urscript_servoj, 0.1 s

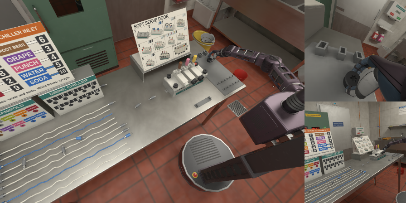R joints 81 26 -98 55 69 -39 57, 696 -132 843, 5 26 -97, 98 -18 0, 34, tips 13 16 104, 20 63 105, 5 63 105, -8 34 52, -17 33 47. Torso joints 619. Base. Camera -60 638 1703, 48 -18 -86, -29 -96 4
servoj([1.4096, 0.4513, -1.7142, 0.9626, 1.2010, -0.6873, 0.9987])
rq_move(147)
set_thumb([0.013, 0.016, 0.104])
set_index([0.020, 0.063, 0.105])
set_middle([0.005, 0.063, 0.105])
set_ring([-0.008, 0.034, 0.052])
set_little([-0.017, 0.033, 0.047])
set_torso([0.619])
set_base([0.000, 0.000, 0.0000])

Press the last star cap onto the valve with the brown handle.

rq_move(194)
set_thumb([0.016, 0.049, 0.092])
set_index([0.018, 0.044, 0.100])
set_middle([0.005, 0.044, 0.098])
set_ring([-0.008, 0.034, 0.051])
set_little([-0.017, 0.033, 0.046])
